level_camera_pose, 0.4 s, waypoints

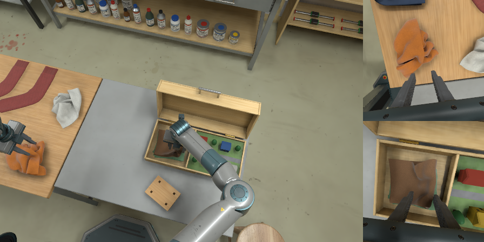R -20 1209 382, -6 100 2, 97 7 -25, 56. L -687 1110 353, 0 100 0, 25 0 97, 44. Base. Camera 1265, 0 92 40, 100 0 0
R495802346494600502597507475056 L328777338500600500525500597044 B500500500

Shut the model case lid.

R500802340499600500597501475024
